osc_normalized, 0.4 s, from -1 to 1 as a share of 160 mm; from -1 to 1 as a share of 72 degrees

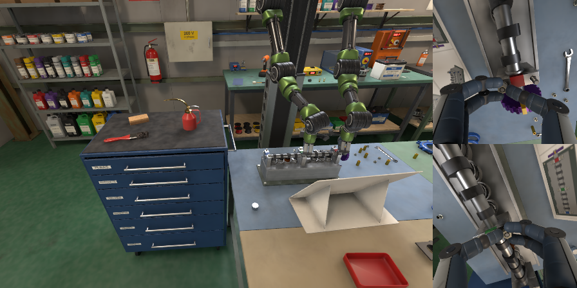R 532 -80 156, 0 0 -100, 95 -32 0, 4, tips 0 -11 129, 12 8 130, -12 13 132. L 532 107 156, 0 0 -100, -94 33 0, 2, tips 0 10 129, 12 -11 130, -12 -8 130. Base. Camera 1364 -581 802, -83 4 -56, 6 100 -2

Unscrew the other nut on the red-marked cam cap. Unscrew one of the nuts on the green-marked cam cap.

[0.016, 0.002, 0.016, 0.000, 0.003, -0.641, 0.78, 0.000, -0.030, 0.000, 0.000, 0.030, 0.000, 0.000, 0.020, -0.003, 0.018, 0.006, 0.011, -0.004, -0.003, -0.640, 0.74, 0.000, 0.057, -0.001, 0.000, -0.041, -0.002, 0.000, -0.041, -0.001, 0.000, 0.000, 0.000]
